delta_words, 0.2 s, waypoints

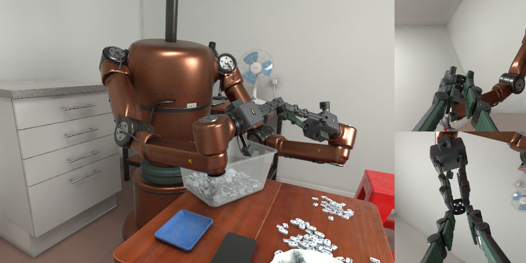R 230 106 731, 74 -17 65, -46 58 67, 23. L 274 124 747, -88 -37 -29, -46 58 67, 17. Camera 1022, 1 25 97, 100 -2 0

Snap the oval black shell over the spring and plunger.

R down 1 close 7 L right 0 close 7
